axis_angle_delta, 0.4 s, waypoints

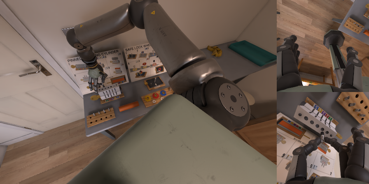R 594 -131 189, 1 0 -100, -34 94 -1, 5, tips 0 -13 144, 23 79 145, 0 10 146, -23 78 145. L 454 321 430, 0 0 -100, 0 -100 0, 126, tips 0 76 145, 23 -74 147, 0 -74 147, -23 -74 147. Base. Head -41 56. Camera 109 -47 688, 42 -37 -83, -66 -75 0

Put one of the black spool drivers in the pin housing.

right position: 0.2 -0.1 -0.2; rotation: -0.78 -0.60 -0.20 0.2; gripper: 0.0; thumb: 0.0 0.9 -0.4; index: 0.0 -0.1 0.0; middle: 0.0 -1.6 -0.7; ring: 0.0 0.0 0.0
left position: 0.0 0.1 0.0
base: 0.0 0.0 0.0
